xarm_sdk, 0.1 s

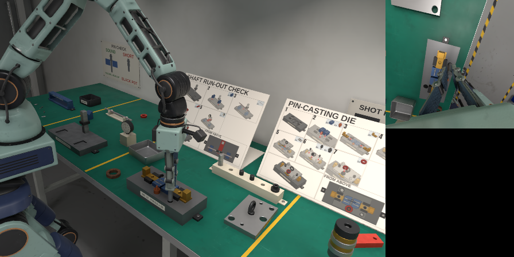R 318 -363 108, 0 0 -100, -80 -60 0, 13. Base. Camera -123 -914 601, 62 66 -42, 75 -67 5
arm.set_servo_cartesian([317.8, -362.9, 107.6, 179.7, -0.1, -53.1])
arm.set_gripper_position(79)
base.move(0.0, 0.0, 0.0)

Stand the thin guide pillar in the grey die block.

arm.set_servo_cartesian([317.9, -363.0, 103.8, 179.8, -0.1, -53.1])
arm.set_gripper_position(0)
base.move(0.0, -0.1, 0.0)
